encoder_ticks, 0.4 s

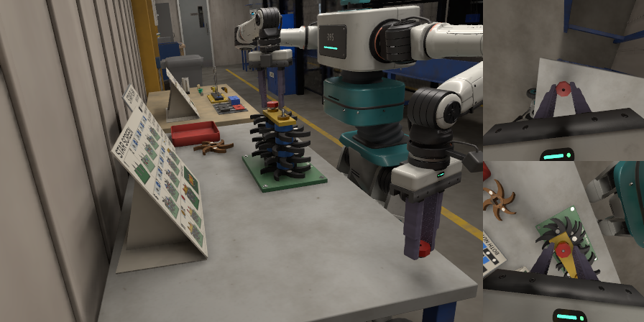R joints 94 17 -78 112 -81 101 -138, 340 -16 1010, 0 0 -100, -81 59 0, 47. L joints 83 108 -98 94 -88 75 -85, 251 632 857, 0 0 -100, 94 33 0, 34. Torso joints 361. Base. Camera 657 1160 1272, -16 -92 -35, -98 20 -8
3116,2238,1161,3317,1121,3193,476,47,2987,3275,937,3117,1041,2901,1084,34,361,0,0,2048

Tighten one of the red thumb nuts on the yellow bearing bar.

3107,2234,1169,3316,1115,3204,290,7,2987,3275,937,3118,1041,2902,1085,0,361,0,0,2048
